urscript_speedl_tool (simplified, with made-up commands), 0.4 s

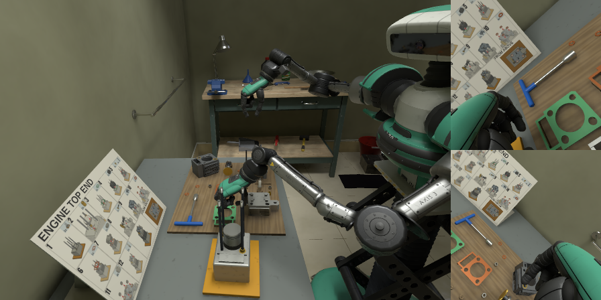R 89 323 957, -1 100 -1, -99 -1 -14, 11, tips 15 29 124, 15 66 125, 6 44 74, -10 41 66, -21 39 60. L -2 551 689, 1 100 -1, 100 -1 -8, 12, tips 18 -27 106, 17 -65 108, 7 -44 74, -9 -40 66, -21 -39 59. Base. Camera 646, -2 44 90, 100 4 0

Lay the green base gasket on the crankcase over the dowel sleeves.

right: speedl(in_tool([0.000, 0.000, 0.000, 0.00, 0.00, 0.00]), a=5)
right: rq_move(225)
right: set_thumb([0.000, 0.000, 0.000])
right: set_index([0.000, 0.000, 0.000])
right: set_middle([0.000, 0.000, 0.000])
right: set_ring([0.000, 0.000, 0.000])
right: set_little([0.000, 0.000, 0.000])
left: speedl(in_tool([-0.002, 0.000, 0.103, 0.00, 0.00, 0.00]), a=5)
left: rq_move(231)
left: set_thumb([-0.001, -0.003, -0.002])
left: set_index([0.002, 0.006, -0.002])
left: set_middle([0.000, 0.000, -0.003])
left: set_ring([0.000, 0.000, -0.004])
left: set_little([0.001, 0.002, -0.002])
set_base([0.000, 0.000, 0.000])
